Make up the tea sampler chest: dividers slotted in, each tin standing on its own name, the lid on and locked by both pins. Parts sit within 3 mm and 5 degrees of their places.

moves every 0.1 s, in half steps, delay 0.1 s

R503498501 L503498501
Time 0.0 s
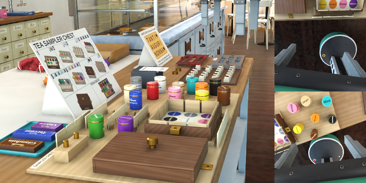C515 R563538622500600501549500587110e645496665 L566531511499600500550500587110e589491423

B502503502
B509510506
B518520512
B526531519
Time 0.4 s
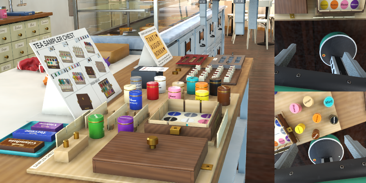C515 R560538620499600500548500588110e642496664 L564530509499600500549501587110e588491421

B533540524
B538546527
B541549530
B541550531
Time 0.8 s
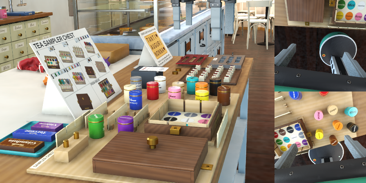C515 R532539602500600500542500591110e616496652 L544531491500600500542500591110e577491407

B540549530
B538546527
B533539524
B527531520
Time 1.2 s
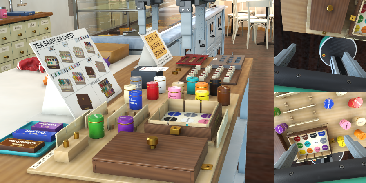C515 R507538580500600501535499594110e582496635 L527531471500600500536500593110e564491387

B518521513
B509511507
hold
hold
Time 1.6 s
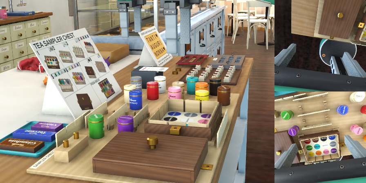C515 R493538568500600501531499595110e566496626 L518531459500600500532500595110e559490377

hold
hold
hold
hold
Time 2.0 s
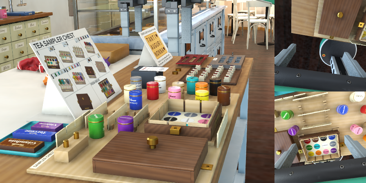C515 R494538568500600500531500595110e566496626 L518531460500600500532500595110e559491377

hold
hold
hold
hold
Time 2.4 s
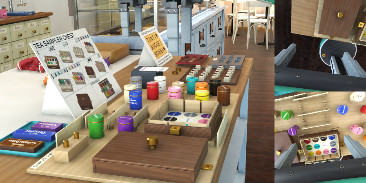C515 R494538568500600501531500595110e566496626 L518531460500600500532500595110e559491377

R507506512500504500500 L493504511500506500500
R514514529500508500492 L483512525500514500493
R522528557500514500500 L467524545500524500500
R530538578500518500487 L454534559500532500495
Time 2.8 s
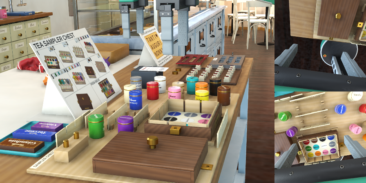C515 R495540571500600501535499594102e567496628 L515533463500600500538500593103e557489379

R535544589500522500500 L448540568500536500500
R533546590500524500493 L446542569501536502494e441472568
R535548589500526500500 L445542567501538502500
R537548590500526500494 L444540566501538502495
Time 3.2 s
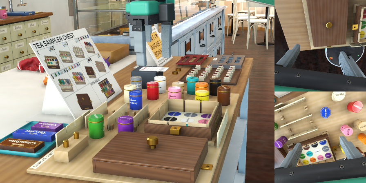C515 R501550589500600501549499587088e576501642 L504542476500600500560500580092e546484391

R537548593500524500500 L445540567501538502500
R537548593500524500494 L444540568501538502495e443500575
R536546591500524500500 L444542568501538502500e446504579
R535548589500524500493 L444540568501538502495e448510580
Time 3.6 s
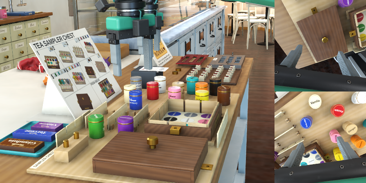C515 R508560609500600501564500577076e588507654 L492551490500600499580500560082e534482405

R535550589500524500500e555522539 L445540567501538502500
R534552588500524500495e552518534 L444540568501538502494
R533550579500522500500e543522527 L443540567501538502500
R527546566500520500500 L443542567501538502495
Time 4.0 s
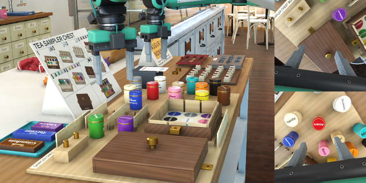C515 R515571627500600500576500565064e600512663 L480559505500600499593500537071e524485422

R521536548500514500500 L444542566501538502500
R512524530500508500500 L444542566501538502495
R508512516500506500500 L442540565501538502500e471542589
R504504507500504500497 L442540565501538502494e476544590
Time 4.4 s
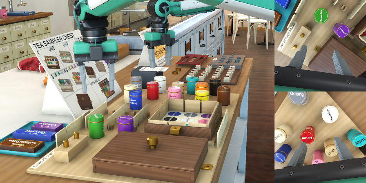C515 R518579636500600500582500557064e606516667 L468568519500600499600500510061e516493438

L442540565501538502500e479550595
L444542566501538502495e485556597
L445540563501538502500e492556600
L447538559501534502500
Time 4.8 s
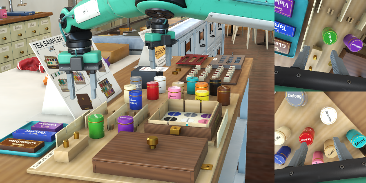C515 R518579637500600500583500556061e607516667 L456577532501600499598499483050e511502457

L459532547501522502500
L474524530501510502500
L484512512
L493506504
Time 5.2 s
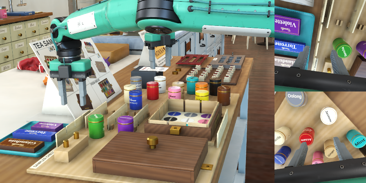C515 R518579637500600500583500556061e607516667 L448584542501600500595499469050e511512474

L497502499501500502500
hold
hold
hold
hold
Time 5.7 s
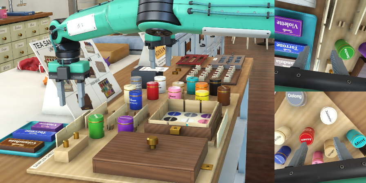C515 R518579637500600500583500556061e607516667 L447584542500600500595500469050e511513476

hold
R502496496 L504496495
R503496493 L506496494
L504496495
hold
R502496499
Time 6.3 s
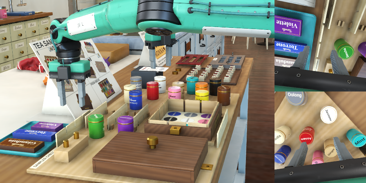C515 R519579637500600500583500556061e607516667 L447584542500600500595500469050e511513475

L503500498500500500484
L503512498
L502528499501500502476
L503550501
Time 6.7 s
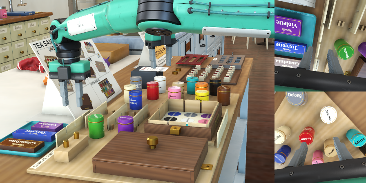C515 R519579637500600500583500556061e607516667 L447585542500600500595500469034e511513475

L503564501e500540523
L503562501
L502544499
L502524496
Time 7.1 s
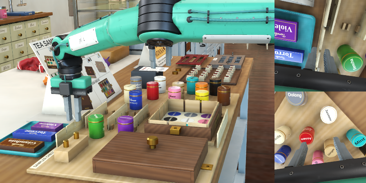C515 R519579637500600500583500556061e607516667 L447597542499600500595501469018e511520477

L502512496
L501504497
hold
hold
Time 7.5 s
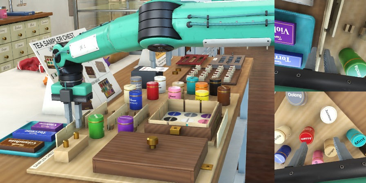C515 R519579637500600500583500556061e607516667 L447601542499600500595501469018e511522477

L503498498500500500482
hold
hold
hold
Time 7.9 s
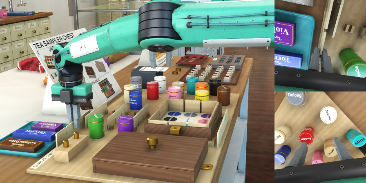C515 R519579637500600500583500556061e607516667 L447601542499600500595501469004e511522477

hold
hold
L501482497
L501462497
L502430496
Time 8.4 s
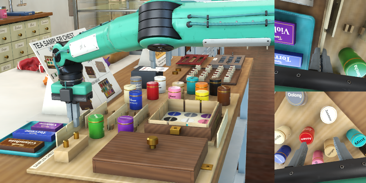C515 R519579637500600500583500556061e607516667 L447599542499600500595501469003e511522477

L508410497e501448494
L536412501e499440479
L567430505e499442465
L593462505e499458456
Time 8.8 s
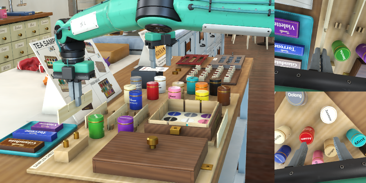C515 R519579637500600500583500556061e607516667 L452583543499600500595501469003e511511473

L607484509e501468460
L612498510e503470470
L615498511
L615498511
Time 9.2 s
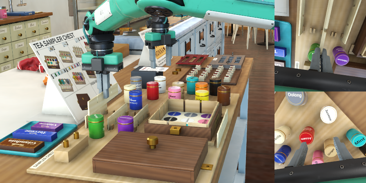C515 R519579637500600500583500556061e607516667 L473580545498600500595502469003e512502463

L615498511e505480492
L614498509e504480500
L614498509e506478506
L615498511e505482511
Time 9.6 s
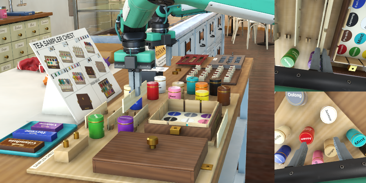C515 R519579637500600500583500556061e607516667 L496580548498600500595502469003e513496460

L612500510e505484516
L605502510e505488523
L594508507499502498500e504492526
L564514505
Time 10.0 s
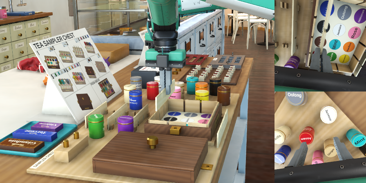C515 R519579637500600500583500556061e607516667 L518581550498600500595502469003e514491463

L532520501
L511518498
L503512498
hold
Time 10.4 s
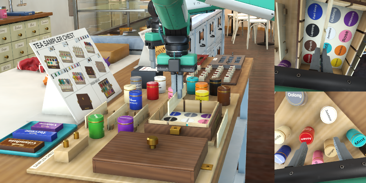C515 R518579637500600500583500556061e607516667 L525584551499600500595501468003e514492466

hold
hold
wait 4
L499506498
L496514498
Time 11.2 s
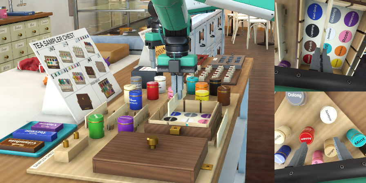C515 R519579637500600500583500556061e607516667 L525585551499600500595501468003e514492466

L496518498
L499518498
L502518499
L502520499
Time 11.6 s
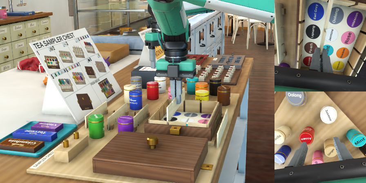C515 R519579637500600500583500556061e607516667 L524589551499600500595501468003e513495467

L501526497e497512507
L501534497
L502534499
L501530497
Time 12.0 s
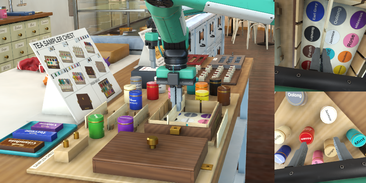C515 R519579637500600500583500556061e607516667 L524595551499600500595501468003e513497469

L501518497
L501508497
L502502499
hold
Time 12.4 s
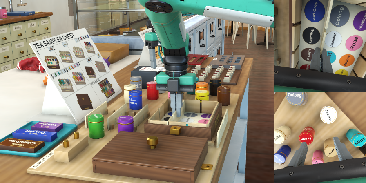C515 R519579637500600500583500556061e607516667 L524599551499600500595501468003e512500470

hold
L501500497500498500513
hold
hold
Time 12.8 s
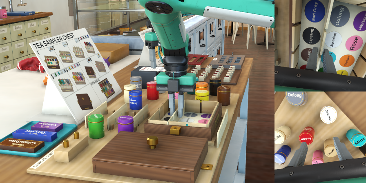C515 R519579637500600500583500556061e607516667 L524599551499600500595501469016e512501469

hold
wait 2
L502484499
L503466498
L507440493e508464490
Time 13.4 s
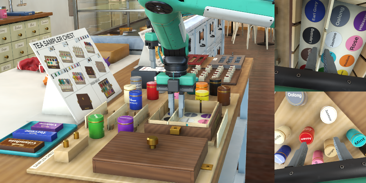C515 R519579637500600500583500556061e607516667 L524598551499600500595501469016e512500469

L518424487501502502511
L544436472
L572460457500500500522
R501498497 L588484448e507474481
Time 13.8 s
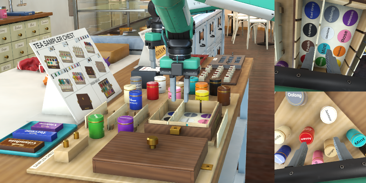C515 R519579637500600500583500556061e607516667 L528585549498600501595502468027e514491465

L589492447497500499510e507476489
L586500449e506482494
L579502453e502490496
L558502464e502494499
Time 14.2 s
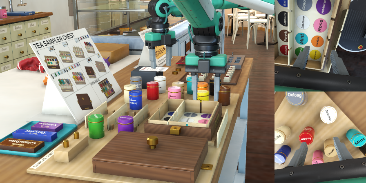C515 R519579637500600500583500556061e607516667 L546583539498600500595502469050e516486462

L539502476
L522504486
L512504493
hold
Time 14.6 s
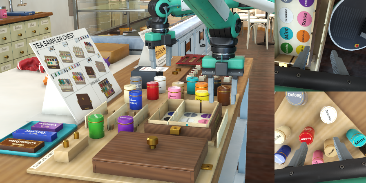C515 R519579637500600500583500556061e607516667 L555584533498600500595501468050e516485462

hold
hold
L501514497502500499483
L501532497502500499462
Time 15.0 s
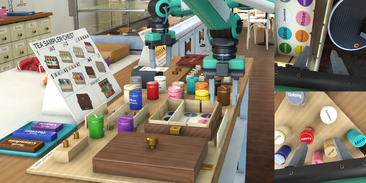C515 R519579637500600500583500556061e607516667 L555585533499600500595501468046e516485463

L501550497
L502560499
L502554499501500502500e493532526
L502538499
